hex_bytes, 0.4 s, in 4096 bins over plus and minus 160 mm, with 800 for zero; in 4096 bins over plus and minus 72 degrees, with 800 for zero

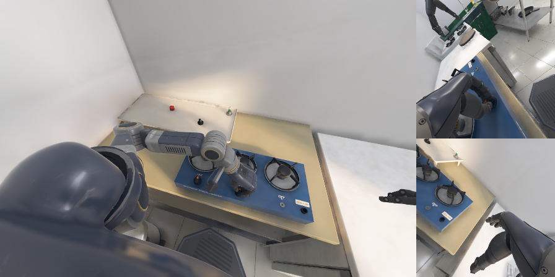R 466 386 55, 0 100 0, 14 0 99, 96, tips 15 -12 123, 21 106 124, 4 106 125, -13 107 122, -28 104 102. L 118 521 183, 0 100 0, -94 0 34, 6, tips 15 -36 124, 23 -58 125, 6 -56 125, -10 -42 56, -22 -42 51. Base. Head 28 50. Camera 610, 0 77 64, 100 0 0

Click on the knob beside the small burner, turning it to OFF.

8047FD7FD800800800000800800800800800800800800800800800800800800800809800897803800819FFF800800800800800800800800800800800800800800800800800800800800
